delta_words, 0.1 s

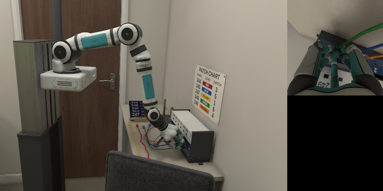R 232 581 1099, 68 73 9, 26 -35 90, 5, tips 0 -16 144, 14 5 143, 4 9 141, -5 2 139, 6 -2 130. Base. Camera 651, 1 27 96, 100 -5 0

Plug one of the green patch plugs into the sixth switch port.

R right 4 up 1 tipright 1 close 5t500515491i475498484m492485489r509492491l497504502 B500500500
